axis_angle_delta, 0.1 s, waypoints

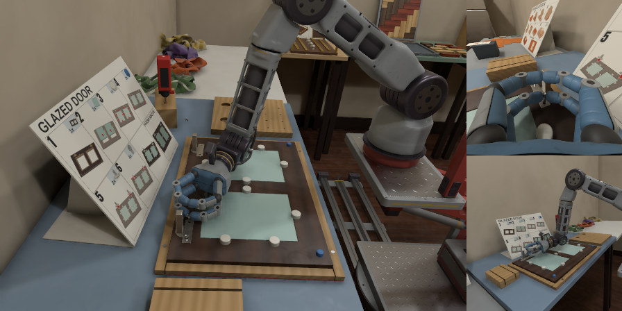R 871 335 881, 40 90 -14, 91 -41 0, 0, tips 18 -8 130, 18 5 130, -18 10 131, -18 -10 131. Base. Camera 800 875 1356, -3 -85 -53, -100 0 5

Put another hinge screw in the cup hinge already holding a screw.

position: 0.0 0.1 -0.2; rotation: -0.76 0.03 -0.65 0.9; thumb: 0.0 0.2 -0.1; index: 0.0 -0.2 -0.1; middle: 0.0 -0.4 -0.2; ring: 0.0 0.4 -0.3
base: 0.0 0.0 0.0
